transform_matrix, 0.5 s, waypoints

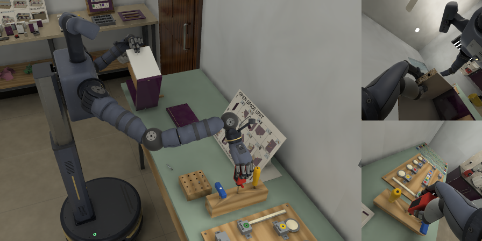R 560 -692 1075, 3 0 -100, 7 -100 0, 35, tips 16 21 124, 20 72 125, 4 71 125, -12 71 122, -28 67 110. L 394 229 1210, -4 -93 -37, 2 37 -93, 9, tips 15 -34 124, 23 -58 125, 6 -58 125, -10 -43 56, -22 -42 51. Base. Camera -46 -1445 2086, 31 72 -63, 92 -39 1
right matrix: 0.997 0.072 0.031 0.560 0.072 -0.997 -0.002 -0.692 0.030 0.004 -1.000 1.075; gripper: 0.035; thumb: 0.016 0.021 0.124; index: 0.020 0.072 0.125; middle: 0.004 0.071 0.125; ring: -0.012 0.071 0.122; little: -0.028 0.067 0.110
left matrix: -0.999 0.020 -0.035 0.394 0.040 0.374 -0.926 0.229 -0.005 -0.927 -0.375 1.210; gripper: 0.009; thumb: 0.015 -0.034 0.124; index: 0.023 -0.058 0.125; middle: 0.006 -0.058 0.125; ring: -0.010 -0.043 0.056; little: -0.022 -0.042 0.051
base: 0.000 0.000 0.000

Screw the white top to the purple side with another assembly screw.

right matrix: 0.997 0.071 0.032 0.562 0.071 -0.997 0.003 -0.693 0.032 -0.001 -0.999 1.076; gripper: 0.022; thumb: 0.020 0.072 0.099; index: 0.020 0.041 0.114; middle: 0.005 0.055 0.119; ring: -0.011 0.065 0.120; little: -0.028 0.068 0.109
left matrix: -0.999 0.020 -0.038 0.395 0.043 0.378 -0.925 0.229 -0.004 -0.925 -0.379 1.209; gripper: 0.000; thumb: 0.021 -0.080 0.095; index: 0.018 -0.031 0.111; middle: 0.004 -0.033 0.110; ring: -0.011 -0.043 0.056
